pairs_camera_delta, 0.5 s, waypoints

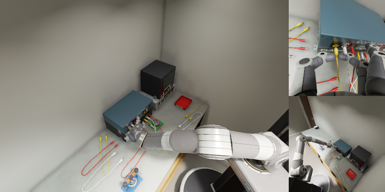R -91 245 1050, -34 1 94, 68 -69 25, 4, tips 0 -15 157, 30 94 176, 0 12 162, -30 95 176. Base. Camera 1017, -1 -75 -67

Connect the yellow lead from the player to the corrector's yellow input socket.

position x=-9 y=-6 z=+7 rotation rx=+0.1 ry=+0.2 rz=+0.2 grip=-4 thumb thumb_x=+0 thumb_y=+21 thumb_z=-15 index index_x=+0 index_y=+0 index_z=+0 middle middle_x=+0 middle_y=-35 middle_z=-30 ring ring_x=+0 ring_y=-1 ring_z=+0 | base forward=+0 left=+0 turn_left=+0.0
